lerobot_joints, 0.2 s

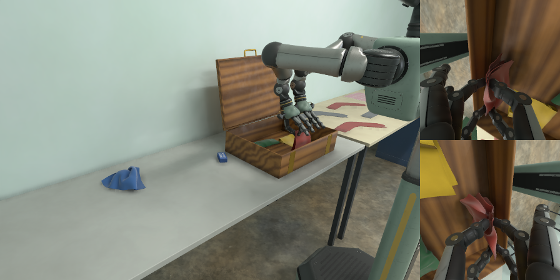R joints 98 11 -120 90 -60 34 -9, 426 -13 153, -43 11 -90, -90 -1 43, 1, tips 0 -9 143, 23 87 142, 0 9 147, -23 87 141. L joints 94 20 -114 93 -69 29 -17, 424 72 152, -44 -11 -89, 90 -1 -44, 0, tips 0 5 143, 23 -78 145, 0 -12 146, -23 -77 146. Torso joints 801. Base. Camera -289 1242 684, 70 -59 -41, -64 -77 2
{"right_j1.pos": 98.1, "right_j2.pos": 10.6, "right_j3.pos": -119.8, "right_j4.pos": 90.2, "right_j5.pos": -59.6, "right_j6.pos": 33.7, "right_j7.pos": -8.8, "right_grip.pos": 1, "right_thumb_x.pos": 0.0, "right_thumb_y.pos": -9.5, "right_thumb_z.pos": 143.1, "right_index_x.pos": 23.0, "right_index_y.pos": 86.7, "right_index_z.pos": 141.5, "right_middle_x.pos": 0.0, "right_middle_y.pos": 9.1, "right_middle_z.pos": 146.6, "right_ring_x.pos": -23.0, "right_ring_y.pos": 87.5, "right_ring_z.pos": 141.0, "left_j1.pos": 94.3, "left_j2.pos": 20.2, "left_j3.pos": -114.4, "left_j4.pos": 93.2, "left_j5.pos": -68.7, "left_j6.pos": 29.1, "left_j7.pos": -17.2, "left_grip.pos": 0, "left_thumb_x.pos": 0.0, "left_thumb_y.pos": 5.4, "left_thumb_z.pos": 142.8, "left_index_x.pos": 23.0, "left_index_y.pos": -77.6, "left_index_z.pos": 145.4, "left_middle_x.pos": 0.0, "left_middle_y.pos": -11.7, "left_middle_z.pos": 145.7, "left_ring_x.pos": -23.0, "left_ring_y.pos": -77.4, "left_ring_z.pos": 145.5, "t1.pos": 801.2, "forward.pos": 0.0, "left.pos": 0.0, "turn_left.pos": 0.0}

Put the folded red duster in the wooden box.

{"right_j1.pos": 97.1, "right_j2.pos": 10.2, "right_j3.pos": -120.0, "right_j4.pos": 90.2, "right_j5.pos": -59.4, "right_j6.pos": 33.0, "right_j7.pos": -8.2, "right_grip.pos": 0, "right_thumb_x.pos": 0.0, "right_thumb_y.pos": 9.8, "right_thumb_z.pos": 132.3, "right_index_x.pos": 23.0, "right_index_y.pos": 88.8, "right_index_z.pos": 140.1, "right_middle_x.pos": 0.0, "right_middle_y.pos": -27.4, "right_middle_z.pos": 122.8, "right_ring_x.pos": -23.0, "right_ring_y.pos": 87.4, "right_ring_z.pos": 141.0, "left_j1.pos": 93.4, "left_j2.pos": 20.8, "left_j3.pos": -114.5, "left_j4.pos": 94.2, "left_j5.pos": -68.1, "left_j6.pos": 27.8, "left_j7.pos": -16.7, "left_grip.pos": 0, "left_thumb_x.pos": 0.0, "left_thumb_y.pos": -13.8, "left_thumb_z.pos": 131.9, "left_index_x.pos": 23.0, "left_index_y.pos": -78.4, "left_index_z.pos": 144.9, "left_middle_x.pos": 0.0, "left_middle_y.pos": 22.4, "left_middle_z.pos": 124.7, "left_ring_x.pos": -23.0, "left_ring_y.pos": -78.1, "left_ring_z.pos": 145.1, "t1.pos": 801.2, "forward.pos": -0.1, "left.pos": 0.0, "turn_left.pos": 0.0}
